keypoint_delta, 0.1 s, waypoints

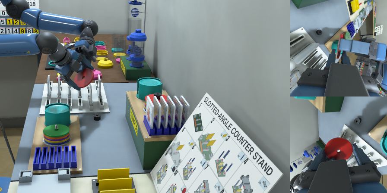R -217 475 1385, 47 71 53, -46 71 -53, 87. L -227 464 1421, -3 61 -79, -47 -71 -53, 22. Base. Camera 630, 2 37 93, 100 -5 0

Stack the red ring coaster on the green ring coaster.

R496506469499529476488501489 L475465563492537526502525530 B500499500
